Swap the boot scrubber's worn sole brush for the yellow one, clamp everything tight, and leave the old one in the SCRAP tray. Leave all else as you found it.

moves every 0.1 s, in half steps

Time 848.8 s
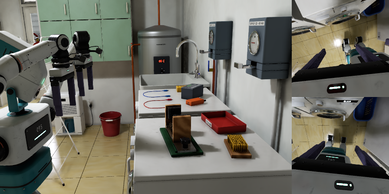C515 R416580503500600500489500401128e377538444 L422578569500600500489500401128e383546622

hold
R500496500 L500496500
R500488500e500488500 L500488500e500488500
R500478500e500476500 L500478500e500476500
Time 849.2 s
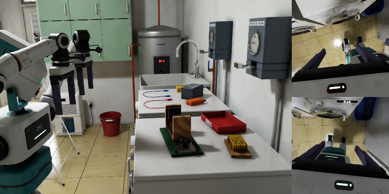C515 R416578503500600500489500401128e377537444 L423576569500600500489500401128e383545622

R500468500e500466500 L500468500e499466502
R500458500e500462500 L500458500e500460500
R500450500e500458503 L500450500e501456496
R500452500e500458503 L500452500e502458497
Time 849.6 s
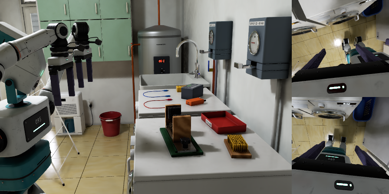C515 R416568503500600500489500401128e377528444 L422566569500600500489500401128e383536621

R500458500e500458500 L500458500e500460500
R500460500e500458500 L500460500e500460500
R500460500e500460500 L500460500e500460500
R500458500e500460500 L500458500e500460500
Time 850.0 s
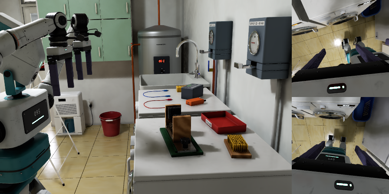C515 R416559503500600500489500401128e377519444 L423557569500600500489500401128e383527621

R500460500e500460500 L500460500e500460500
R500460500e500460500 L500460500e500460500
R500460500e500460500 L500460500e500460500
R500462500e500460500 L500462500e500460500
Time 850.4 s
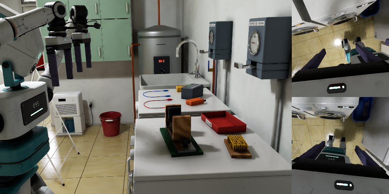C515 R416550503500600500489500401128e377510444 L423548569500600500489500401128e383518621

R500462500e500460500 L500462500e500460500
R500460500e500460500 L500462500e500460500
R500458500e500460500 L500460500e500460500
R500462500e501460498 L500462500e500460500
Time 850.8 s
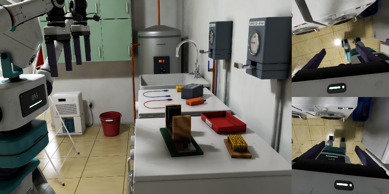C515 R416541503500600500489500401128e377502444 L423539569500600500489500401128e383510621

R500462500e501460498 L500460500e500460500
R500460500e500460500 L500460500e500460500
R500462500e498460499 L500462500e502460501
R500470500e498460496 L500468500e499462504
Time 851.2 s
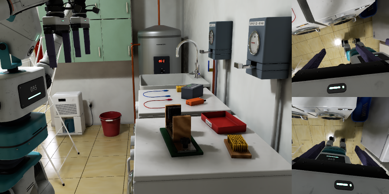C515 R416533503500600500489500401128e377493444 L422530569500600500489500401128e383501621

R500480500e499468494 L500478500e499470504
R500490500
hold
hold
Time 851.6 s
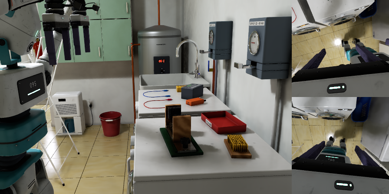C515 R416531503500600500489500401128e377489444 L423529569500600500489500401128e383497622

hold
hold
B500500501
B502500506
B505500513
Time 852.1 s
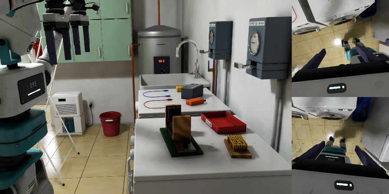C515 R417531504500600500490500400128e378489444 L422529570500600500491500400128e382497622

B507500521
L502500501 B509500528
B512500536
B515501543
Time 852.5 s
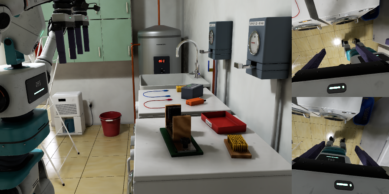C515 R422531510500600500500500400128e388489447 L422529577500600500500500400128e378497625

R502500501 B517501549
B519501555
L499500502 B520501561
B522501566
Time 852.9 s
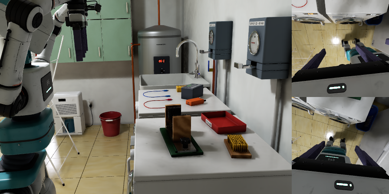C515 R432531525500600500517500402128e408489455 L419529590500600500518500402128e368497629

R500500503 B523502570
B525502574
B526502577
B527502579
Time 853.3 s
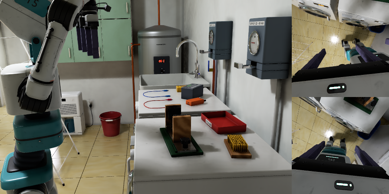C515 R440531546500600500539500408128e432489472 L413529606500600500540500408128e354497633

B527502581
B527502582
B527502582
B528502581
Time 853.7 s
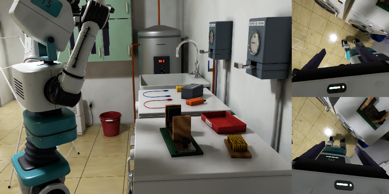C515 R443531569500600500561500421128e454489496 L402529621500600500561500421128e338497632

B527502580
B526502579
B525502576
B525501572
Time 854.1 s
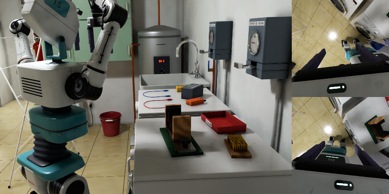C515 R440531592500600500578500438128e468489524 L388529633500600500578500438128e323497628

B523501568
B521501564
B519501558
B518501552
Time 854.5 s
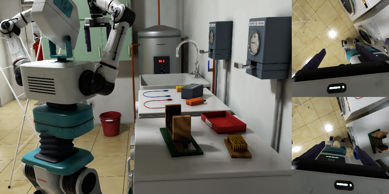C515 R435531609500600500589500454128e475489549 L375529639500600500589500454128e312497622

B516501546
B514501540
B511500533
B508500525
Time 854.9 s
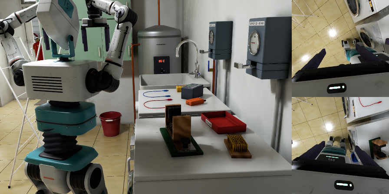C515 R429531619500600500593500464128e477489565 L367529642500600500593500464128e306497618

R502498497 B506500517
L503500500 B503500510
hold
B500500497
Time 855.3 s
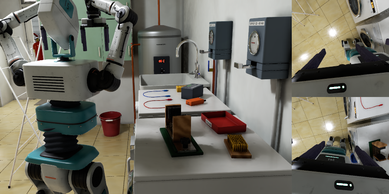C515 R428530621500600500594500466128e477489570 L365529643500600500594500467128e305497616

B500500491
B500500486
B500500482
B500500477
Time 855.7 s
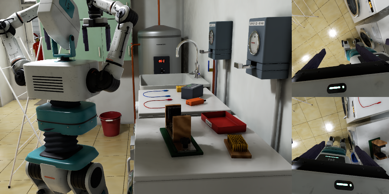C515 R432530619500600500592500462128e477489566 L370529644500600500593500462128e307497620

B500500473
B500500468
B500500463
B500500459
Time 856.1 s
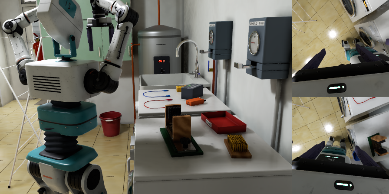C515 R438530615500600500588500453128e478489558 L379529646500600500588500453128e314497628

R501500498 B500500455
B500500451
L503500500 B500500447
B500500443
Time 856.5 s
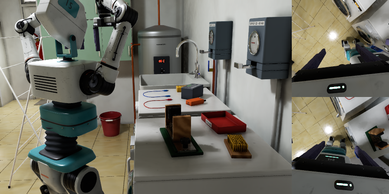C515 R447530607500600500580500440128e478489545 L394529647500600500580500440128e326497638

B500500440
B500500436
B500500433
B500500430
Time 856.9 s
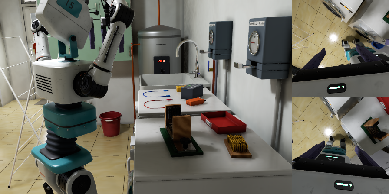C515 R457530595500600500566500425128e475489529 L412529645500600500566500425128e344497650

B500500428
B500500425
R501500498 B500500422
B500500420
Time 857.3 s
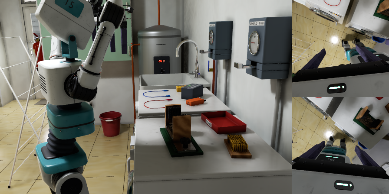C515 R465530579500600500547500412128e467489510 L433529638500600500547500412128e367497658

B500500419
B500500418
B500500417
B500500415
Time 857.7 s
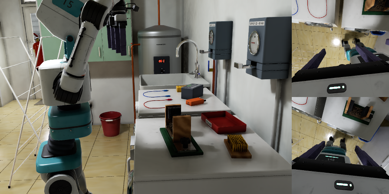C515 R469530560500600500523500403128e454489493 L453529625500600500523500403128e394497662

B500500415
B500500414
B500500414
B500500414
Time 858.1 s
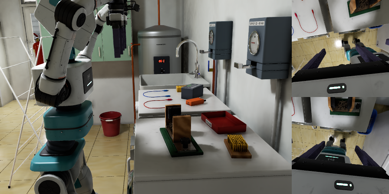C515 R468530540500600500497500400128e436489479 L470529607500600500497500400128e423497657

B500500415
B500500416
B500500417
B500500418
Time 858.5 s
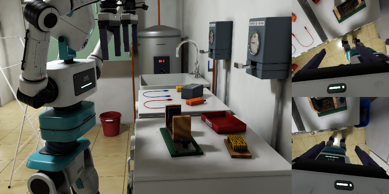C515 R462530521500600500471500404128e415489471 L481529585500600500471500404128e448497646

B500500420
B500500422
B500500423
B500500425
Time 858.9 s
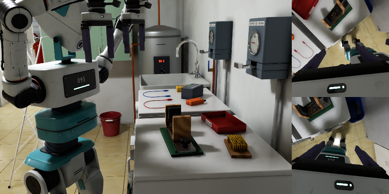C515 R452530506500600500449500414128e395489468 L486529563500600500449500414128e469497630

B500500428
B500500431
B500500434
B500500438
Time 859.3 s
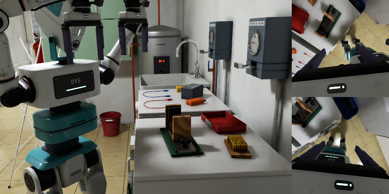C515 R441530494500600500432500426128e376489469 L486529544500600500432500426128e484497612

B500500441
B500500444
R502500501 B500500448
B500500453
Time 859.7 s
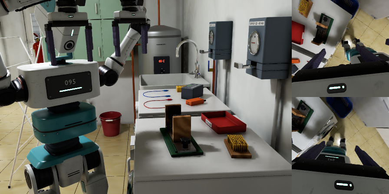C515 R430530487500600500421500439128e362489473 L483529528500600500421500439128e492497596

B500500457
B500500460
B500500464
B500500470
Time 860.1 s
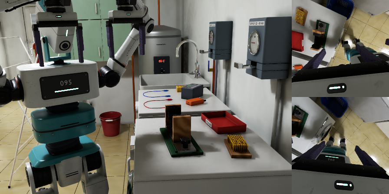C515 R422530483500600500414500448128e353489478 L479529518500600500414500448128e497497583

L502500501 B500500475
B500500479
B500500483
R502500501 L499500502 B500500488
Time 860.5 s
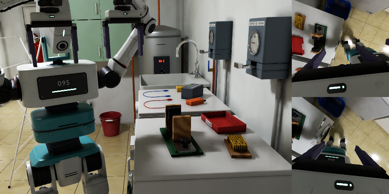C515 R418530482500600500411500454128e348489481 L477529513500600500411500454128e499497576

B500500493
hold
hold
L514516501500496500460e517514500
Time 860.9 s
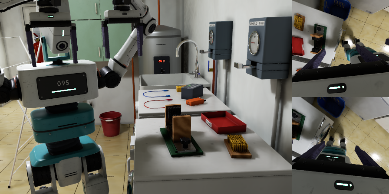C515 R418530482500600500411500454128e347489481 L477529513500600500411500454128e499497575

L530534500500490500460e534528500
L551552498500484500460
L564564497500480500500e549548511
L568572498500480500500e553556512
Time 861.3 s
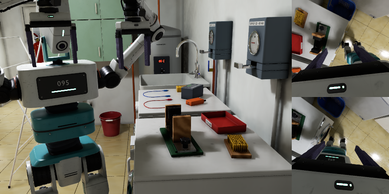C515 R418530482500600500411500454128e347489481 L488541512500600500418500443100e508505576

L570574499500480500460e545554516
L570572499500478500464e535550520
L570572499500478500500e530548520
L570572499500478497500
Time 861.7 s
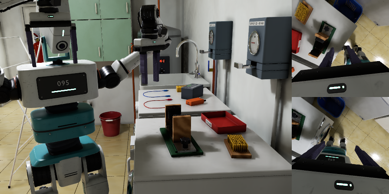C515 R418530482500600500411500454128e347489481 L504558512499600500428500430053e517517580

L568574498500478497500e531556513
L568574498500478500500
L570572499500480500500
L570572499500480500500
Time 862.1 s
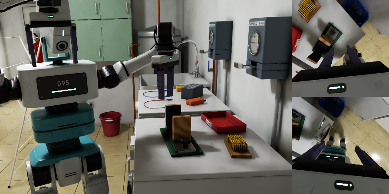C515 R418530482500600500411500454128e347489481 L519574512499600500440500420053e522528583

L568572498498478499500
L570572499500478497500
L568572498501478498500
L560562497500482500500
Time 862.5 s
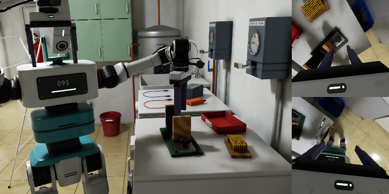C515 R418530482500600500411500454128e347489481 L534590511499600501455500411053e525536584

L547548500498486499500
L527526500
hold
hold
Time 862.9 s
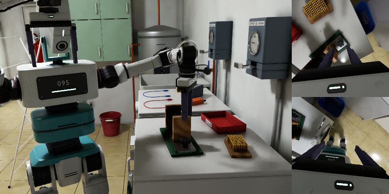C515 R418530482500600500411500454128e347489481 L539595511500600500459500409053e526539584

L498500499
hold
L500500500500498500500
L496508502
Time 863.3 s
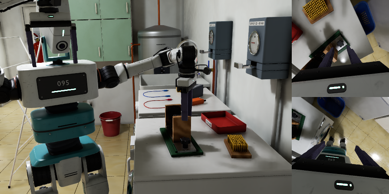C515 R418530482500600500411500454128e347489481 L539595511500600500460500409053e526539584

L492522504
L492544504e504524508
L496570502e507536508
L498588499e508542503
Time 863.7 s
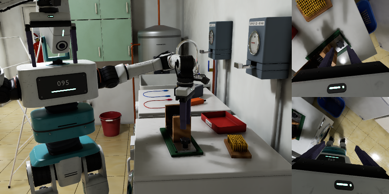C515 R418530482500600500411500454128e347489481 L538607512500600500460500409053e527544586

L500596500
L500582500
L500560500
L499536502500500500460
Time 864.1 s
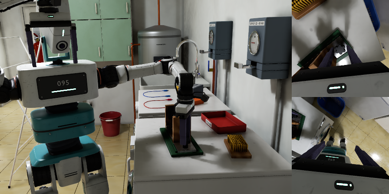C515 R418530482500600500411500454128e347489481 L537623512500600500459500409053e528549586

L500516500500500500460
L500504500498500499460
hold
L500498500500500500490
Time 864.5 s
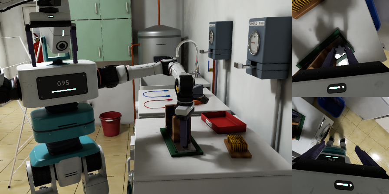C515 R418531482500600500411500454128e347489481 L538624512500600500459500409040e528550586

L500498500500500500490
L500498500500500500490
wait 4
L500508500
L500516500500494500500
L500518500500456500500
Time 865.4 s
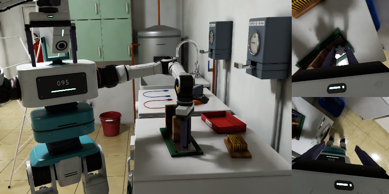C515 R417530482500600500411500454128e347489481 L538624512500600500465500406040e528550585

L500518500500420500500
L500518500500438500500
hold
hold
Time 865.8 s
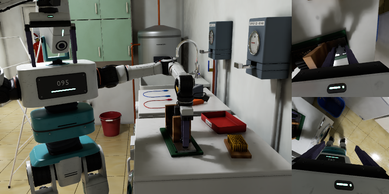C515 R417530482500600500411500454128e347489481 L537624511500600500499500400040e528550585

hold
L500508500500482500500
L500500500500462500500
L500500500500432500500
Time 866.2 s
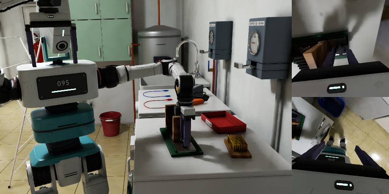C515 R418531481500600500411500454128e347489481 L537624511500600500519500402040e528551586

L500498500500404500500
L500500500500392500500
L499500502500390500500
L499500502500390500500
